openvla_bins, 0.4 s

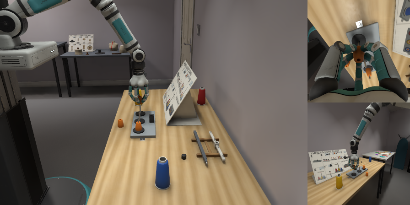R -79 -17 1282, 2 92 38, 33 36 -88, 26, tips 0 -22 146, 20 -7 145, 13 17 146, -12 17 146, -20 -7 145. Base. Camera 589, -2 -92 -39

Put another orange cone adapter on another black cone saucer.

130 155 139 128 128 128 19 128 127 128 131 126 130 130 131 130 126 130 130 125 127 130 128 128 128
